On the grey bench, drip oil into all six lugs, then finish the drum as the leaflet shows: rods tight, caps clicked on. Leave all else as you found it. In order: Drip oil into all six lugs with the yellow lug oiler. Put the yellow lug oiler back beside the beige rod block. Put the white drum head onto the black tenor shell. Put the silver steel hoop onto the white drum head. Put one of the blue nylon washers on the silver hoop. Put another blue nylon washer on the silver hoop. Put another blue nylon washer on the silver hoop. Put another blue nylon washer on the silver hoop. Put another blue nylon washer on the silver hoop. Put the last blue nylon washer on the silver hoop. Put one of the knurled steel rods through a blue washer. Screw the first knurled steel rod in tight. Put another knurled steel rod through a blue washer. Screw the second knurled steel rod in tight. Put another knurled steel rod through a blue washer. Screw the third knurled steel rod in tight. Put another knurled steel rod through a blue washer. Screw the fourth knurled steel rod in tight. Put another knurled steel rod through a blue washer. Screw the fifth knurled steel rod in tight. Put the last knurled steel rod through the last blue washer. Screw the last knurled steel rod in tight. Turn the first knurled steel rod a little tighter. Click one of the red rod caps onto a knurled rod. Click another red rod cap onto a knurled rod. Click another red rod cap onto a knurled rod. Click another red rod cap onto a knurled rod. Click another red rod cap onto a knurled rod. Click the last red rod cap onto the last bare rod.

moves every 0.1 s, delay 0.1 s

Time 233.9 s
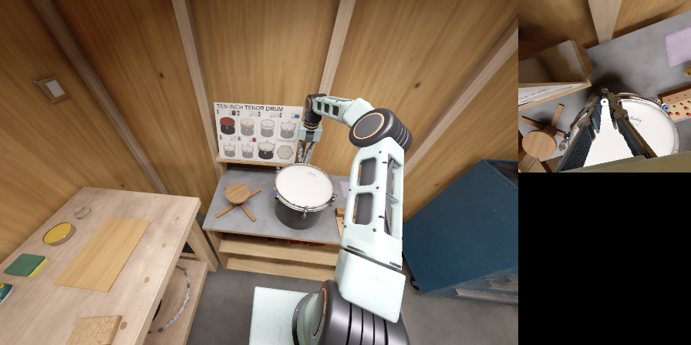C546 R555642415500600500598500481015e565555330

R500500500500536500500
R500500500500552500500e495497500
R500500500500557500500
R500500500500558500500
R500500500500558500500
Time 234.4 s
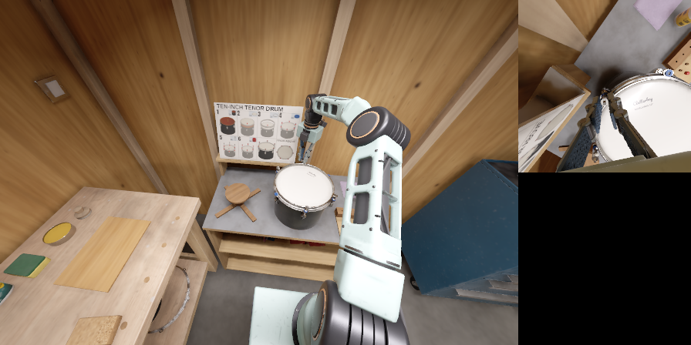C546 R555642415500600500573500432015e563553330

R500500500500558500500
R500500500500557500500
R500500499500558499500
R500500499500558499500
R500500499500559500500
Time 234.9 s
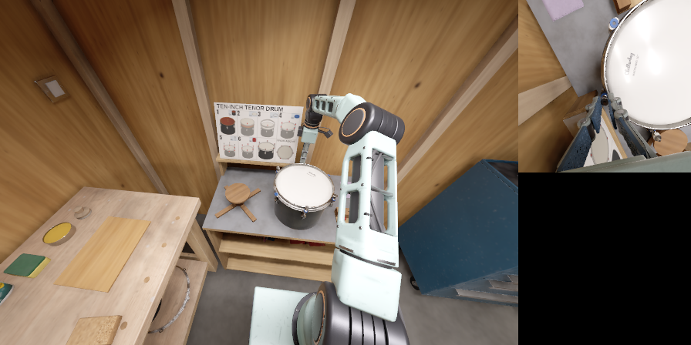C546 R554642416499600500464500407015e557551330

R500500499500559500500
R500500499499558500500
R500500499499558500500
R500501499499558500500
R500501499500558500500
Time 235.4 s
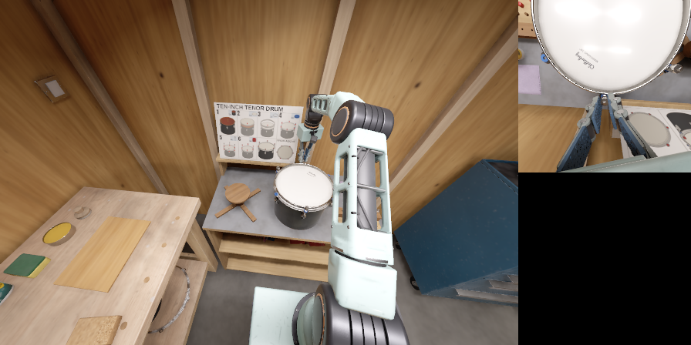C546 R555642416499600500402499478015e551549331

R499501499500557500500
R499501499499558500500e492500500
R499501499499558500500
R499501499499558500500
R499501499500557500500
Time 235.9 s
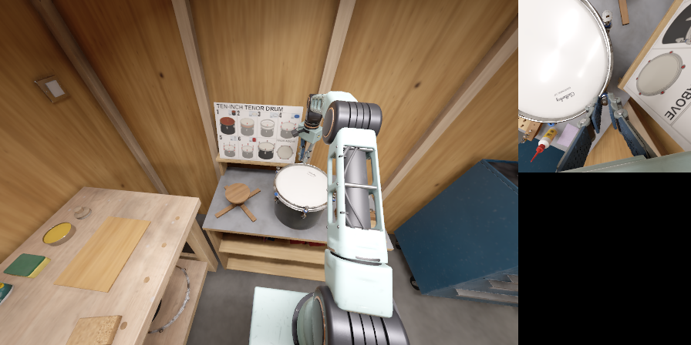C546 R555642416499600501436499577015e546548332

R499501499500557499500
R499501499500545499500
R499500499500522500500
hold
hold
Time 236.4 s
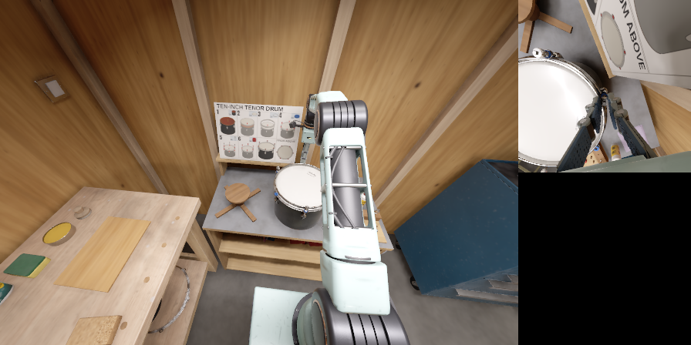C546 R555642415500600501525499597015e541548332

R499500500499499500510
R499500500499499500508
hold
hold
R500500500500496500500
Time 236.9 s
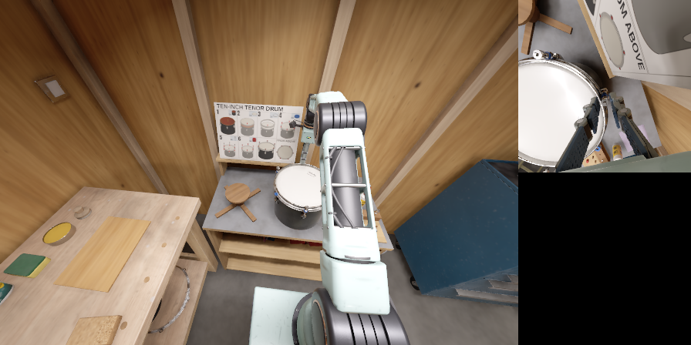C546 R554642415500600500525500597023e541549332

R500501500500476500500
R501500500500454500500
R501500500500444500500
R500500500500443500500
R500500500500442500500
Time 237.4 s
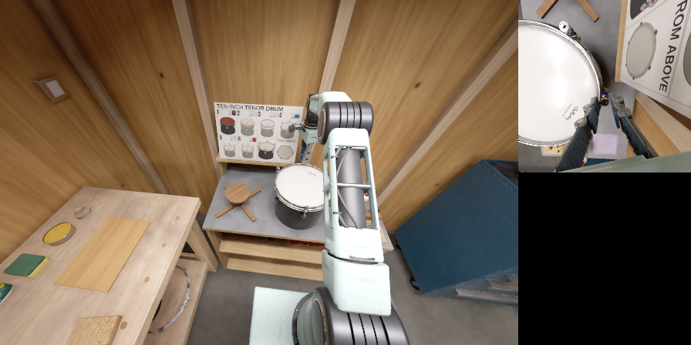C546 R555643415500600500480500598023e544548332

R500499500500442501500
R501500500500442501500
R500500500500442500500
R500500500500442500500
R500500500500443500500
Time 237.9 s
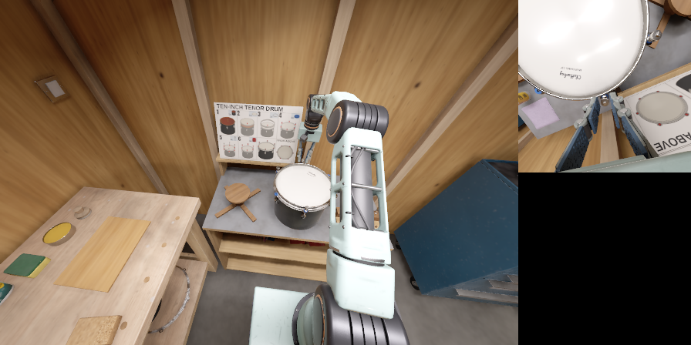C546 R555643415500600500404499528023e550548331

R500500500500442500500
R500500500500442500500
R500501500500442500500
R500501500500442500500
R500500500500443500500e513505499
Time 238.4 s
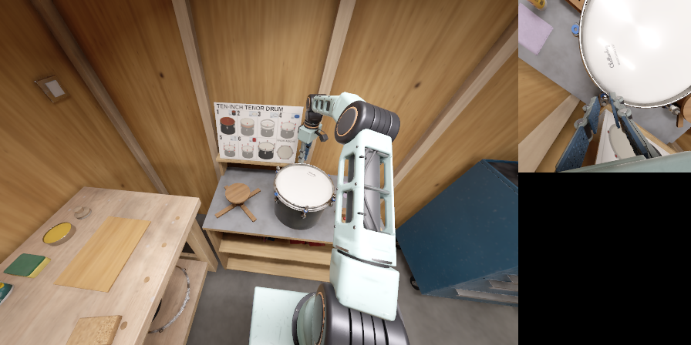C546 R555642415500600500439500420023e556550331

R499499500500442500500
R500500500500442500500
R500501500500442500500
R500500500500443500500
R500500500500443500500
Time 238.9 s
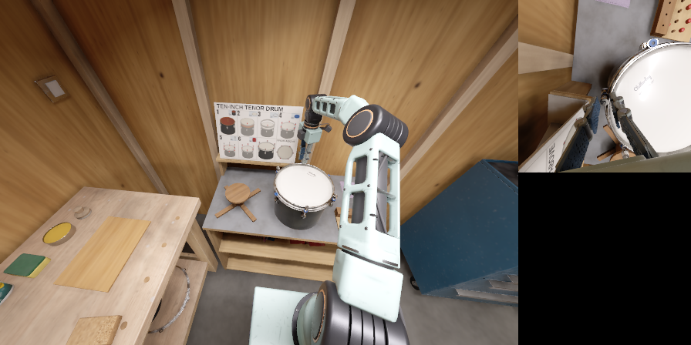C546 R554642415500600500542500409023e561553330

R500500500500441500500
R500500500500445500485
R500500500500466500500
hold
hold
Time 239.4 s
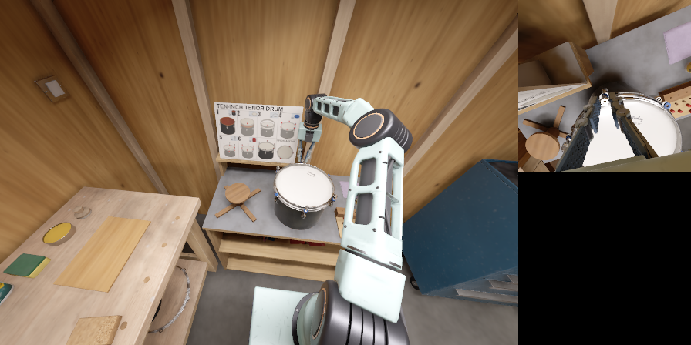C546 R554642415500600500598500480016e565555330

R500500500500500500500
hold
R500500500500504500500
R500500500500524500500
R500500500500546500500
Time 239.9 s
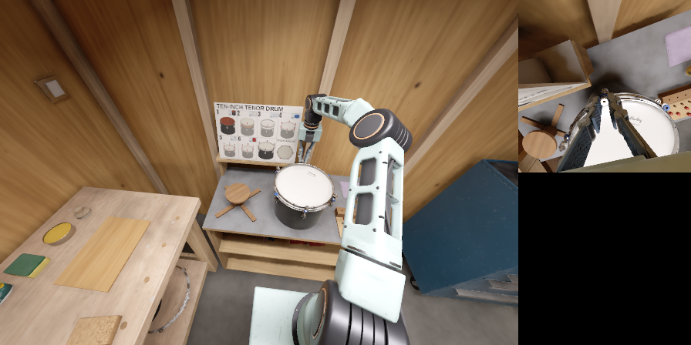C546 R555642415500600500598500479014e565555330

R500500500500556500500
R500500500500558500500e494496500
R500500500500558500500
R500500500500558500500
R500500500500558500500
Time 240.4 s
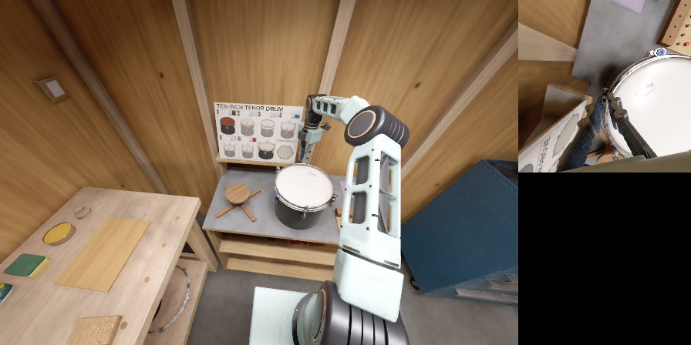C546 R555642415500600500547500412014e561553330

R500500500500558499500
R500500499500557499500
R500500499500558500500
R500500499499558500500
R500500499499557500500
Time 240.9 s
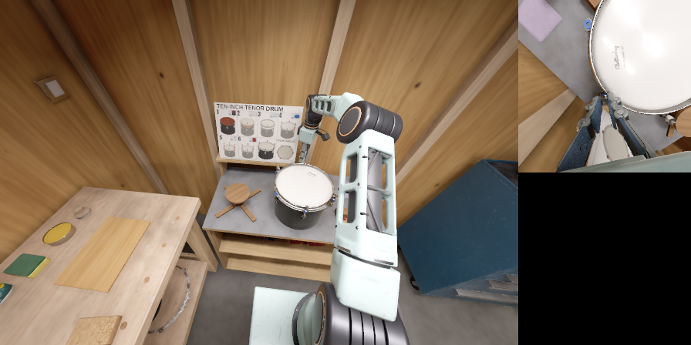C546 R555642415500600501435501424014e556549330

R500501499499557500500
R500501499500558500500
R500501499500558500500
R500501499500557500500
R500501499499558500500
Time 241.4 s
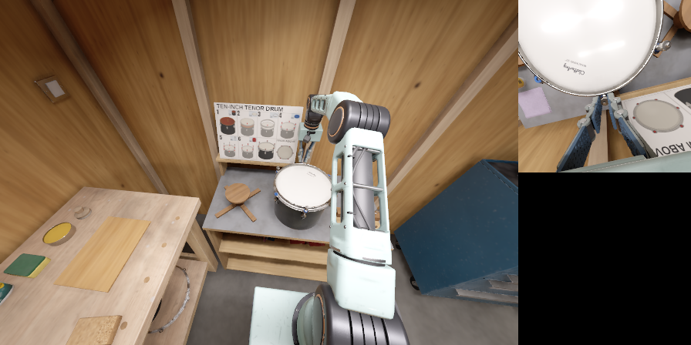C546 R555643416499600501401499511014e550548331

R499501499499558500500e492501502
R499501499500558500500
R499501499500557500500
R499501499499557500500
R499501499499554500500
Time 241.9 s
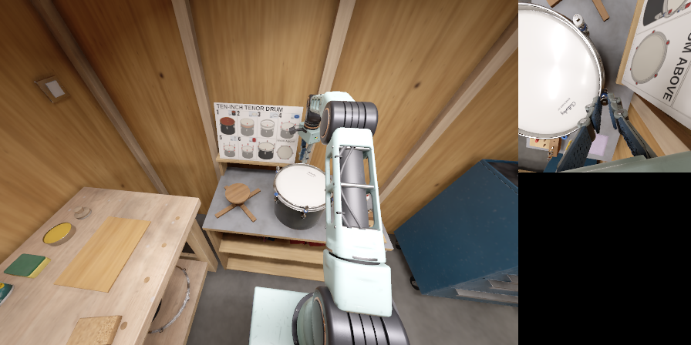C546 R555643416499600501473499596014e544548332

R499501499500534500500
R499500499500513499500
hold
hold
R499500500500499501510
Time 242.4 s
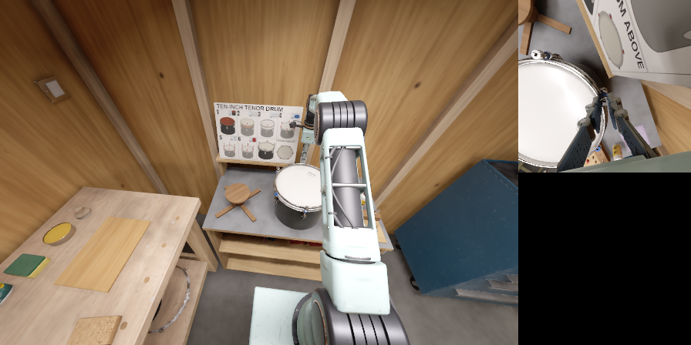C546 R555643415500600501526499597014e541548332

R499500500500499501508
R499500500500499500500
R500500500
R501500500500496500500
R501500500500476500500
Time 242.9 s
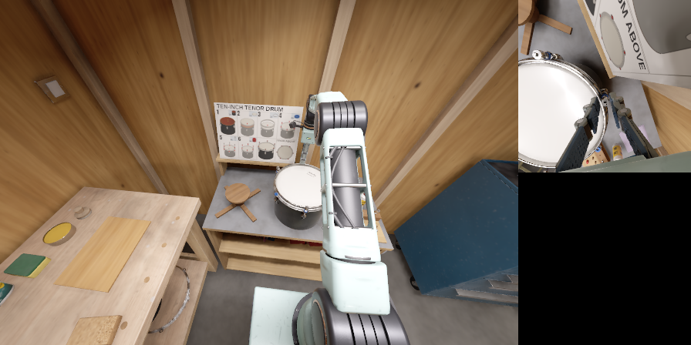C546 R554643415500600500525500597023e541548332

R500500500500454500500
R500500500500444500500
R500500500500442500500
R500500501500442500500
R500499501500442500500
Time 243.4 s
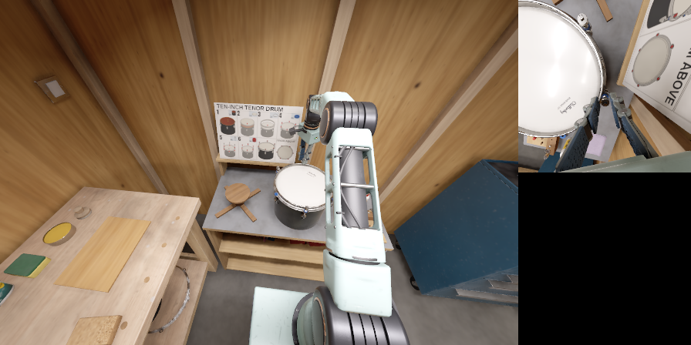C546 R554643415500600500459499591023e545548332

R500500500500442500500
R500500499500442500500
R500500500500442500500
R501500500500442500500
R500500500499442500500
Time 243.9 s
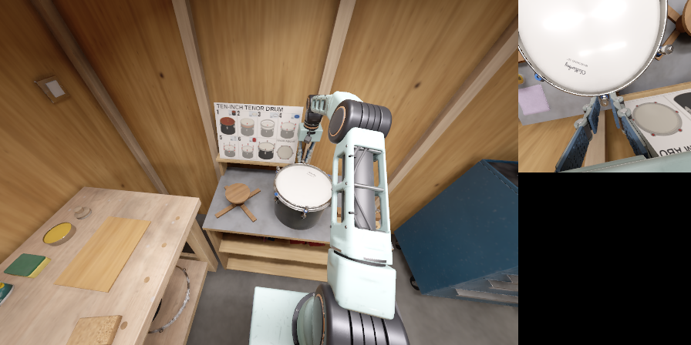C546 R555643415500600501400500496023e551549331

R500500500499442500500
R500501500500443500500
R500501500500443500500
R500500500500442500500e513505499
R499500500500442500500
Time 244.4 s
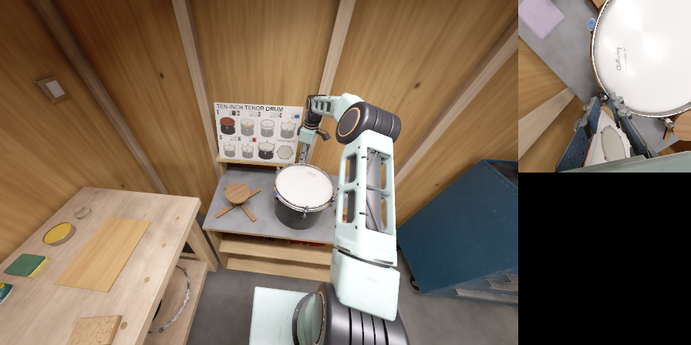C545 R555643415500600500457500410023e557551331

R500500499500443500500
R500500500500443500500
R500500500500442500500
R500500500500442500500
R500500500500442500500
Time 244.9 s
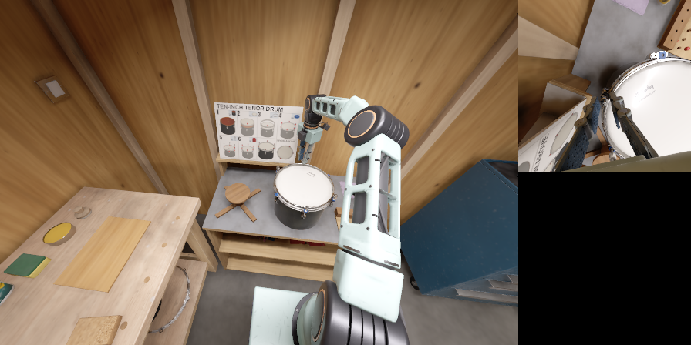C546 R555643415500600500560500420023e562553330

R500500500500446500485
R500500501500466500500
hold
R500500500
hold
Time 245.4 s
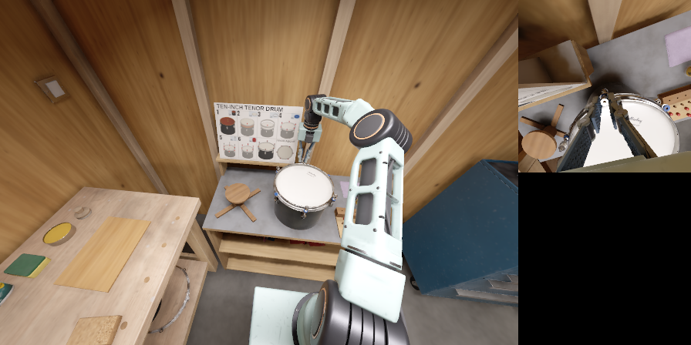C546 R555643416500600500598500481015e565555330

hold
R500500500500504500500
R500500500500524501500
R500500500500545501500
R500500500500556500500
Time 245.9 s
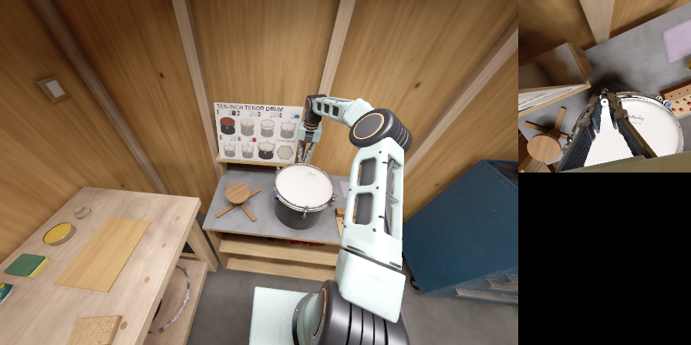C546 R555643415500600500594500467014e565555330

R500500500500557499500e492496501
R500500500500558499500
R500500500500558500500
R500500500500558500500
R500500500499558500500
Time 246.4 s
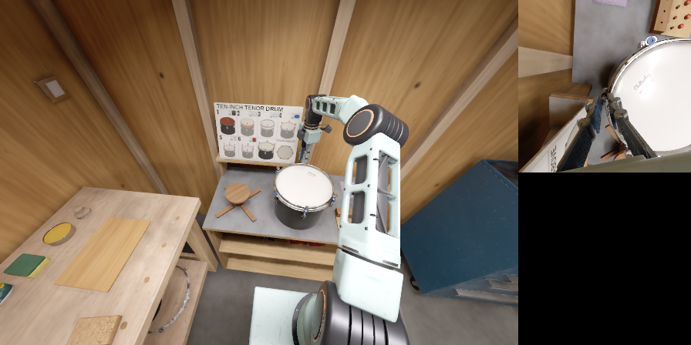C546 R555643416500600501517501401014e561552330

R500500499499558500500
R500500499500558500500
R500500499500558500500
R500500499499557500500
R500500499499558499500
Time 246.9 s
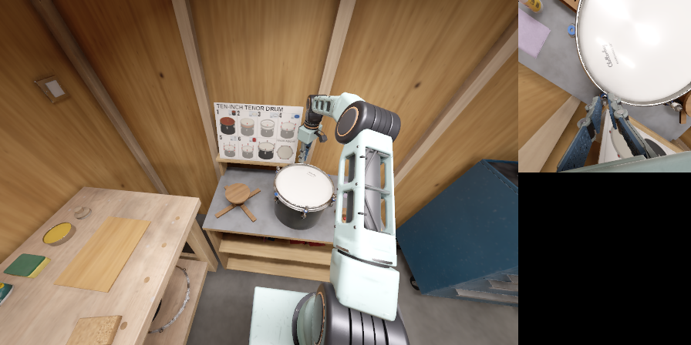C546 R555643416499600501420500439014e555550331

R500500499499558499500
R500500499500558500500
R500500499500559500500
R500500499500558500500
R500500499500557500500
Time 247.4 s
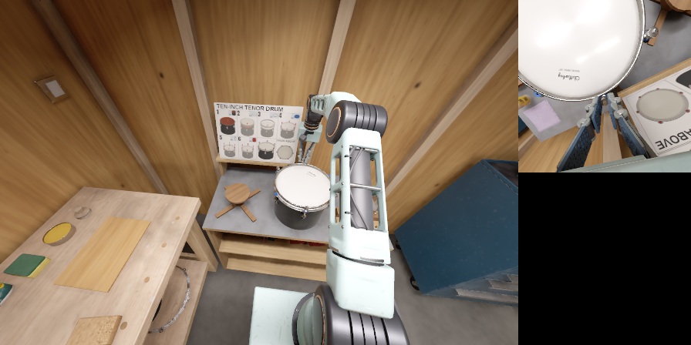C546 R555643416499600501405499532014e548549331

R500500499500558500500e492500501
R500500499499558500500
R500500499499558500500
R500500499500554499500
R500500499500535499500
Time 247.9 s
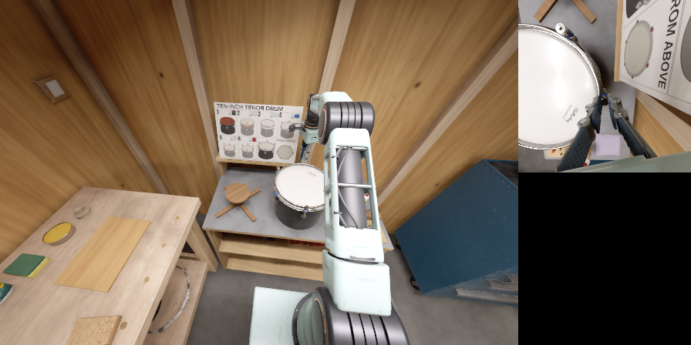C546 R555643415499600500494500600014e543549332

hold
hold
hold
R500500500500500500510
R500500500500500500508
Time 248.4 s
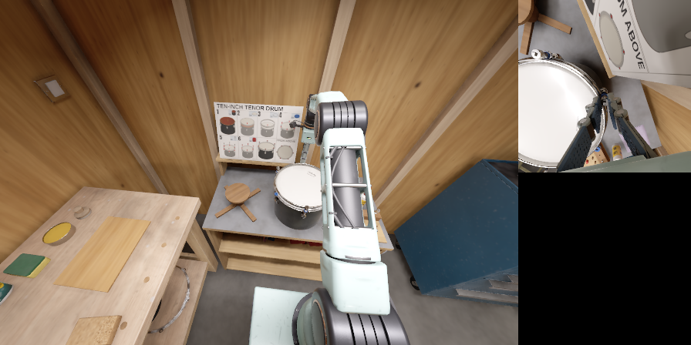C546 R555643415500600501525500597014e541548332

hold
hold
R499500500500486500500
R499500500500464500500
R501500500500448500500
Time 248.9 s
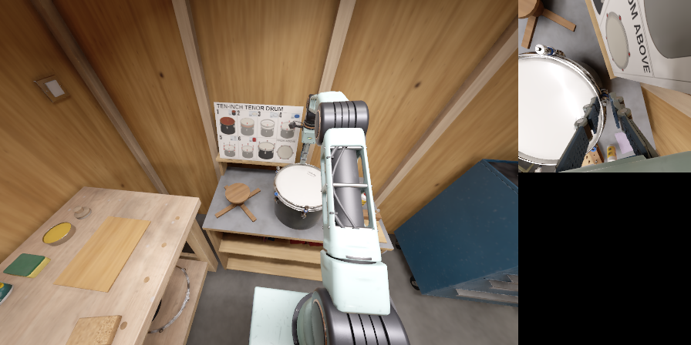C546 R554643415500600500510500599023e542548332

R501500500500442500500
R500500500500441500500
R500500500500442500500
R500500500500442500500
R500500500500443500500
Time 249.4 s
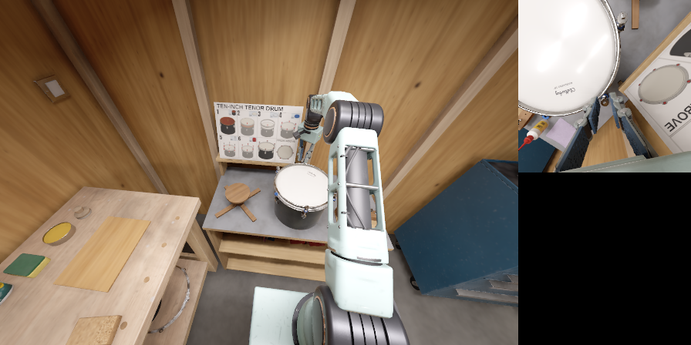C546 R555643415500600501418499557023e547548331

R500500500499443500500
R500500500499442500500
R500500500500442500500
R500500499500442500500
R500500500500442500500
